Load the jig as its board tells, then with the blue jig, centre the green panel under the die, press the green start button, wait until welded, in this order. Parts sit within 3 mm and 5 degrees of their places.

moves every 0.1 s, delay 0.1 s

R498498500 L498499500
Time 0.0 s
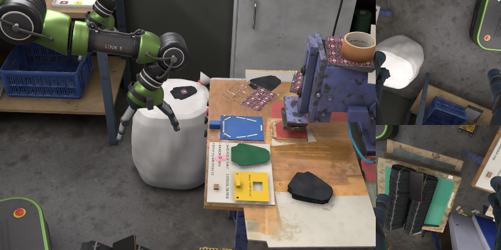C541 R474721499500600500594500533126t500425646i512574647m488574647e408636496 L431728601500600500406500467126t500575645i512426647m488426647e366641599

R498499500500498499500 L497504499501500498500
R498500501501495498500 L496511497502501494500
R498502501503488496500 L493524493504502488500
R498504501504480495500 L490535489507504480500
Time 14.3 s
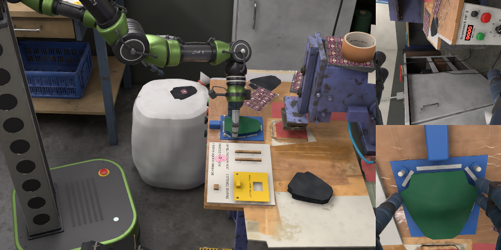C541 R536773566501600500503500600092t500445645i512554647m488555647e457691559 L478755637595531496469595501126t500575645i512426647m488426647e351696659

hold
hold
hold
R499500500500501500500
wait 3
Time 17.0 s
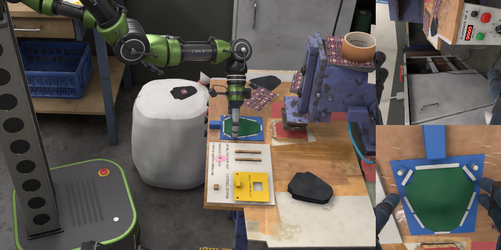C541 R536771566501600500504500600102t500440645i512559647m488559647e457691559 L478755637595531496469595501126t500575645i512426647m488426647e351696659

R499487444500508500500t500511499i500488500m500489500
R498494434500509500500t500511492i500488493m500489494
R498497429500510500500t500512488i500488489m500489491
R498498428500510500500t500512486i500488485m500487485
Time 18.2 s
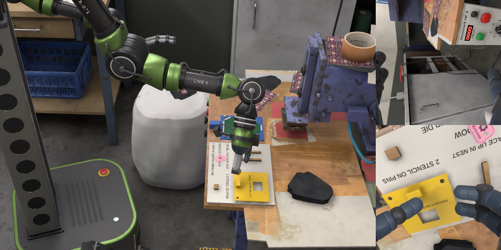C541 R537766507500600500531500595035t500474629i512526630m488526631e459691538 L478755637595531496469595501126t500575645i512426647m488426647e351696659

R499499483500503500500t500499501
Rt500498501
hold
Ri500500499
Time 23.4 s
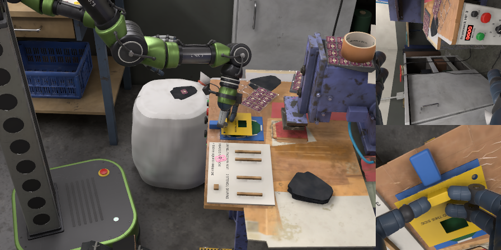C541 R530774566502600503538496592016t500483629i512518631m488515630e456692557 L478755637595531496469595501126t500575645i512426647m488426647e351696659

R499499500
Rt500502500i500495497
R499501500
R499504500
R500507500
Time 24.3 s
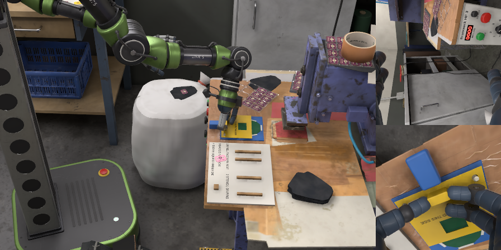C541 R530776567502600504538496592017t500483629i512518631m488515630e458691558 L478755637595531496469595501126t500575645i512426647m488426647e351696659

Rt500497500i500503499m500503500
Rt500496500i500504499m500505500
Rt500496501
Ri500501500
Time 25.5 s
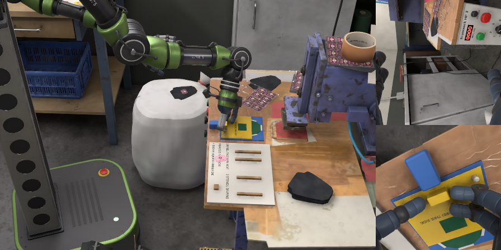C541 R530776567502600503538496592027t500476630i512522630m488520630e458691558 L478755637595531496469595501126t500575645i512426647m488426647e351696659

R507483487504536495500m500502501
R510489483505549494500m500502501
R512493481505555493500t500501500
R511495480504558494500
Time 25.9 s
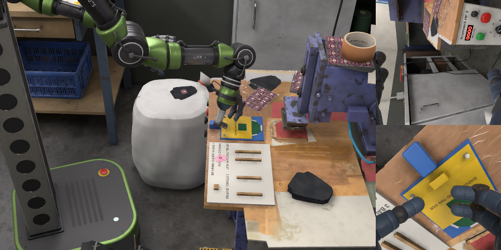C541 R532771563508600506565490576030t500475630i512522630m488522630e458691555 L478755637595531496469595501126t500575645i512426647m488426647e351696659

R510496479505559495500
R508496479506560496500
R507496479508560496500
R504497480510560496500
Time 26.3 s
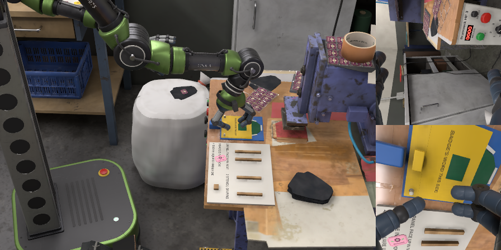C541 R537770557518598502596482520029t500476630i512522630m488523631e460691550 L478755637595531496469595501126t500575645i512426647m488426647e351696659

R502498480511559496500
R500498480512559497500
R498498480511559497500
R495499481511560499500
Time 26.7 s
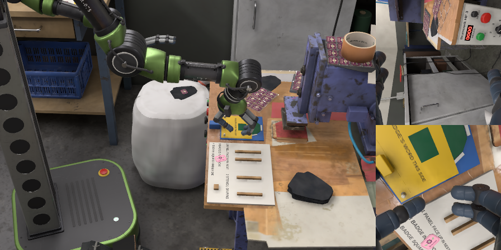C541 R538769551523597500586480454029t500476630i512523630m488523631e457693545 L478755637595531496469595501126t500575645i512426647m488426647e351696659

R493499481511560500500
R491500481512560501500
R489500481512559502500
R487501482512559502500
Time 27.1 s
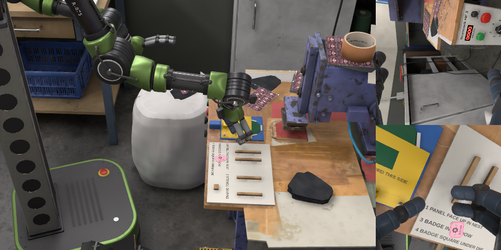C541 R537769544522598496538488408029t500476630i512523630m488523631e448696541 L478755637595531496469595501126t500575645i512426647m488426647e351696659

R485501482511559502500
R483502482510559502500
R481502483509559503500
R480502483508559505500
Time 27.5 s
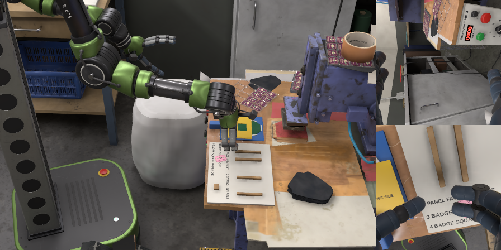C541 R533769538516599496473500404029t500476630i512523630m488523631e436699541 L478755637595531496469595501126t500575645i512426647m488426647e351696659

R479502483508558506500
R481502485508553505500
R483502487507545503500
R487504490505534502500
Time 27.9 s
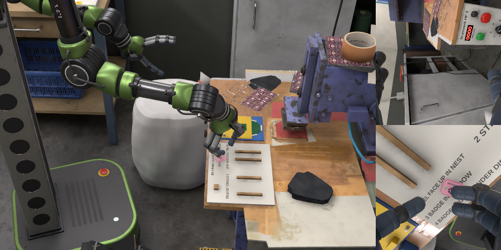C541 R527770532507600498420504440029t500476630i512523630m488523631e426701543 L478755637595531496469595501126t500575645i512426647m488426647e351696659

R491506494503522501500
R495505497502512501500
hold
R499501499500502500500
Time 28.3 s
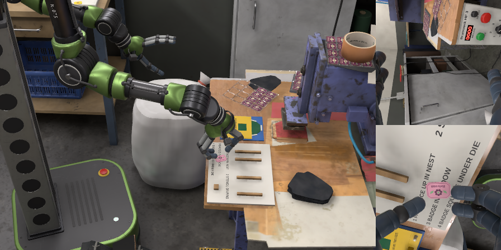C541 R523772530504600501406504467029t500476630i512523630m488523631e422701544 L478755637595531496469595501126t500575645i512426647m488426647e351696659

hold
R499500500
hold
R499502500
R499507500
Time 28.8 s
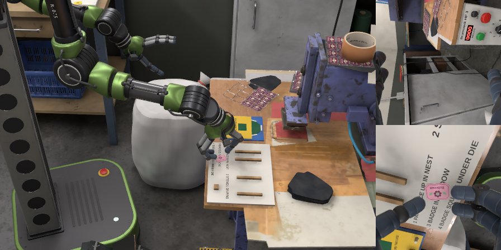C541 R523773529504600501405504469029t500476630i512523630m488523631e422701544 L478755637595531496469595501126t500575645i512426647m488426647e351696659

R499510500
R499510500
R499508500
R499507500
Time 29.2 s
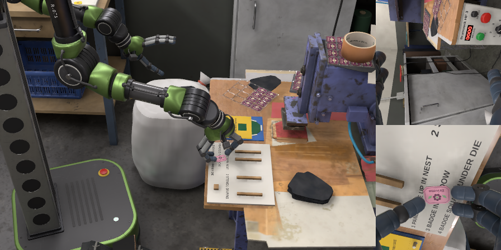C541 R523775529504600501405504469029t500476630i512523630m488523631e422701544 L478755637595531496469595501126t500575645i512426647m488426647e351696659

R499505500
hold
hold
hold
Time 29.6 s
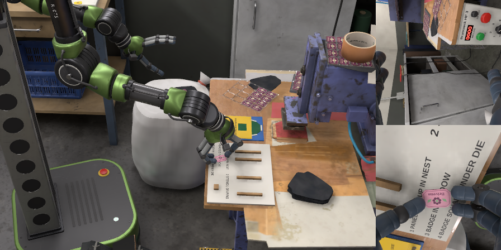C541 R523777529505600501405505469029t500476630i512523630m488523630e423701544 L478755637595531496469595501126t500575645i512426647m488426647e351696659

Rt500505499i500495500m500495500
hold
Rt500505500
Rt500500501i500500501m500500501
Rt500502499i500499500m500499500
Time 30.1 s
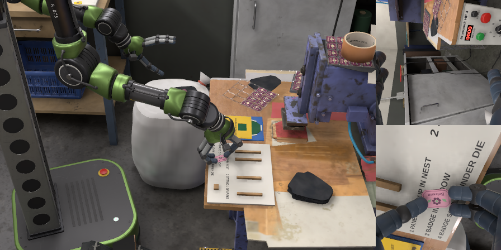C541 R523777529505600501405505469023t500479630i512520631m488520631e423701544 L478755637595531496469595501126t500575645i512426647m488426647e351696659

Rt500503498i500497499m500498499
R498500500
R498497500t500504498m500497499
R499494500
R499491500
R499491500
hold
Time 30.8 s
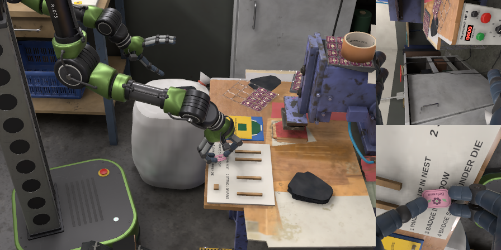C541 R523776529504600501405504469023t500479629i512519631m488520631e422701544 L478755637595531496469595501126t500575645i512426647m488426647e351696659

hold
hold
hold
R501493502500495500500
R503489504499488500500
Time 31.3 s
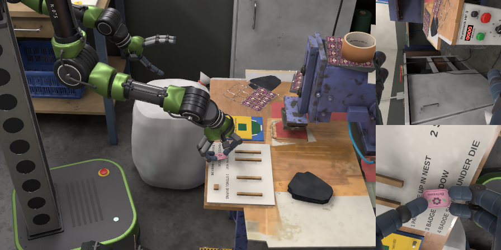C541 R523775529504600501405504469023t500479629i512519631m488520631e422701544 L478755637595531496469595501126t500575645i512426647m488426647e351696659

R507488508498474500500
R509493512498460500500
R512496515497450500500
R514497517497444499500
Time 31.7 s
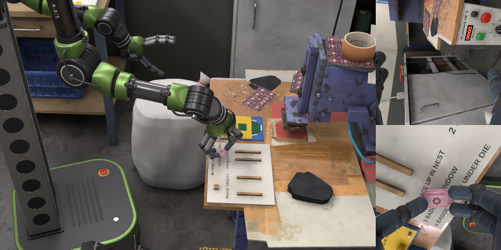C541 R525772531504600500415503447023t500479629i512520631m488520631e425701543 L478755637595531496469595501126t500575645i512426647m488426647e351696659

R515497518497441499500
R514497518498440499500
R513497518498440500500
R513498518498440500500
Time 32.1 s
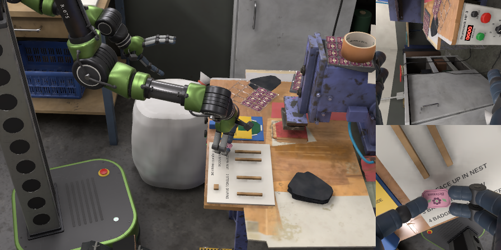C541 R529771537505600498463500407023t500479629i512519631m488520631e437699541 L478755637595531496469595501126t500575645i512426647m488426647e351696659

R512498518497440500500
R512498519497439500500
R511498519497439500500
R510498519497440500500
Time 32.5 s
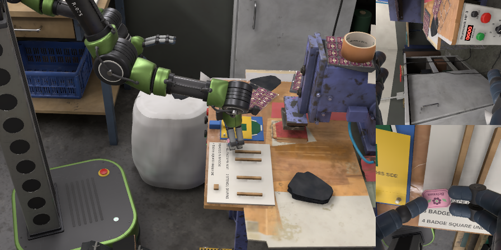C541 R533771542507600498530496405023t500479629i512519631m488520631e452694540 L478755637595531496469595501126t500575645i512426647m488426647e351696659

R509498519497440500500
R509498519497440501500
R508498519497440501500
R508498519497440502500
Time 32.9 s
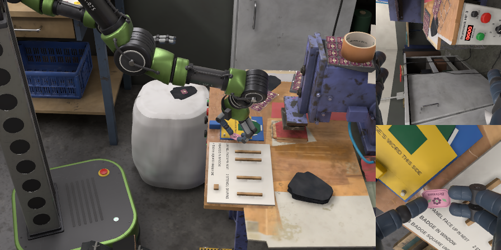C541 R537771549508600499583493445023t500479629i512519631m488520631e465688543 L478755637595531496469595501126t500575645i512426647m488426647e351696659

R507498519497440502500
R506498519496440502500
R505499519497440502500
R505499519497440502500
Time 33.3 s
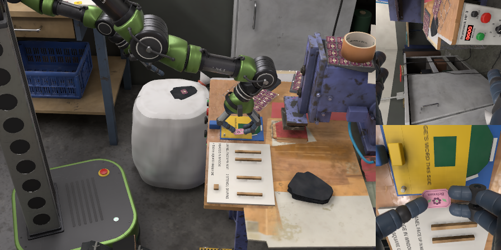C541 R540771555506600501599494509023t500479629i512519631m488520631e473682550 L478755637595531496469595501126t500575645i512426647m488426647e351696659

R505500519497440503500
R504500519497440504500
R504500518496441504500
R504500518496443503500
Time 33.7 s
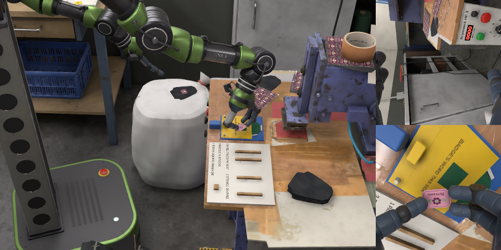C541 R541771561503600501572497569023t500479629i512519631m488520631e475681557 L478755637595531496469595501126t500575645i512426647m488426647e351696659

R503502516496449503500
R501505513496458502500
R500510508497471501500
R500513505499484500500
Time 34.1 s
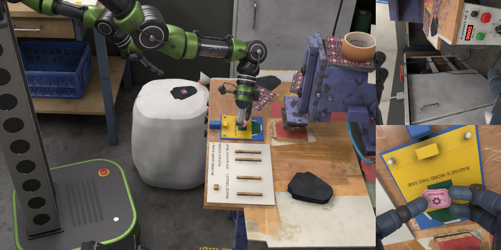C541 R543772566499600498521502598023t500479629i512519631m488520631e471683562 L478755637595531496469595501126t500575645i512426647m488426647e351696659

R499511502500493500500
hold
hold
hold
